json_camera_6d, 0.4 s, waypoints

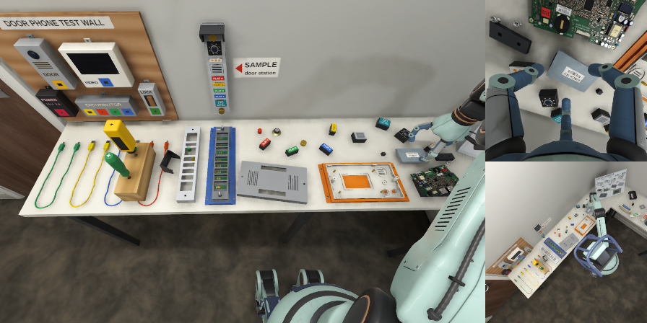R 637 -47 753, 0 52 86, -100 1 -1, 77, tips 0 -47 147, 40 23 147, -40 23 147. Base. Camera 682, 0 -52 -85
{"arm": {"position": [0.637, -0.047, 0.753], "rotation": [0.012, 0.856, -0.517, -1.000, 0.009, -0.007], "gripper": 0.077, "thumb": [0.000, -0.047, 0.147], "index": [0.040, 0.023, 0.147], "middle": [-0.040, 0.023, 0.147]}, "base": [0.000, 0.000, 0.000]}

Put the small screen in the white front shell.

{"arm": {"position": [0.637, -0.045, 0.759], "rotation": [0.012, 0.859, -0.511, -1.000, 0.012, -0.003], "gripper": 0.078, "thumb": [0.000, -0.047, 0.147], "index": [0.041, 0.024, 0.147], "middle": [-0.041, 0.024, 0.147]}, "base": [0.000, 0.000, 0.000]}
